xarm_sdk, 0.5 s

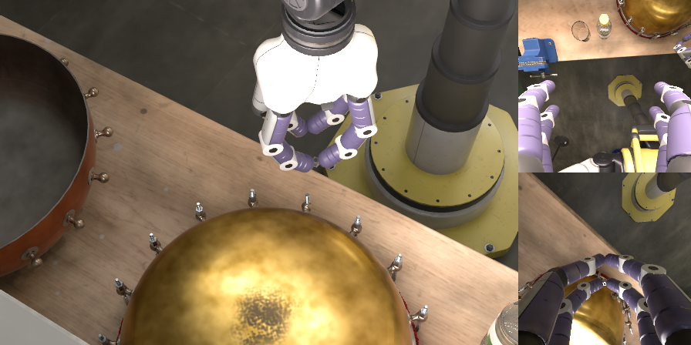R 623 -10 137, 1 0 -100, -74 68 -1, 0, tips 30 -10 234, 29 12 234, -29 15 235, -29 -16 235. L 491 353 400, 0 0 -100, 0 -100 0, 202, tips 29 117 235, 29 -117 235, -29 -117 235, -29 117 235. Camera 1131 300 1101, -38 -31 -87, -58 81 -3
right.set_servo_cartesian([622.8, -9.5, 137.5, -179.6, 0.7, -132.5])
right.set_gripper_position(0)
right.move_thumb(29.5, -10.2, 234.3)
right.move_index(29.5, 12.2, 234.4)
right.move_middle(-29.5, 15.4, 235.0)
right.move_ring(-29.5, -16.2, 235.0)
left.set_servo_cartesian([491.2, 353.2, 399.7, 179.9, 0.0, 0.0])
left.set_gripper_position(850)
left.move_thumb(29.5, 116.8, 234.6)
left.move_index(29.5, -116.7, 234.6)
left.move_middle(-29.5, -116.7, 234.6)
left.move_ring(-29.5, 116.8, 234.5)

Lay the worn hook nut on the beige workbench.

right.set_servo_cartesian([599.5, -12.6, 60.6, -179.9, 0.0, -140.7])
right.move_thumb(29.5, -7.3, 233.2)
right.move_index(29.5, 8.7, 233.0)
right.move_middle(-29.5, 9.4, 232.8)
right.move_ring(-29.5, -10.8, 233.0)
left.set_servo_cartesian([491.6, 353.3, 399.5, 180.0, 0.0, 0.1])
